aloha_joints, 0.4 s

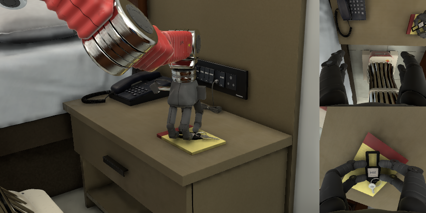R joints 50 21 -54 72 40 -82 4, 561 -169 408, 0 0 -100, 83 56 0, 24, tips 18 -19 129, 18 20 129, -18 23 130, -18 -23 130. L joints 61 27 -55 117 59 -115 161, 459 105 658, 0 0 -100, 0 -100 0, 126, tips 18 74 147, 18 -74 147, -18 -74 147, -18 74 147. Torso joints 218. Camera -56 -995 838, 52 79 -32, 83 -56 -4
[1.069, 0.474, -0.957, 2.042, 1.028, -2.008, 2.805, 1.00, 0.018, 0.074, 0.147, 0.018, -0.074, 0.147, -0.018, -0.074, 0.147, -0.018, 0.074, 0.147, 0.867, 0.374, -0.944, 1.255, 0.704, -1.424, 0.063, 0.19, 0.018, -0.019, 0.129, 0.018, 0.020, 0.129, -0.018, 0.023, 0.130, -0.018, -0.023, 0.130, 0.218]

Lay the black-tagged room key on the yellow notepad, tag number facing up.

[1.069, 0.474, -0.957, 2.042, 1.028, -2.008, 2.805, 1.00, 0.018, 0.074, 0.147, 0.018, -0.074, 0.147, -0.018, -0.074, 0.147, -0.018, 0.074, 0.147, 0.865, 0.375, -0.945, 1.259, 0.704, -1.424, 0.065, 0.22, 0.018, -0.022, 0.129, 0.018, 0.023, 0.129, -0.018, 0.025, 0.130, -0.018, -0.025, 0.130, 0.217]
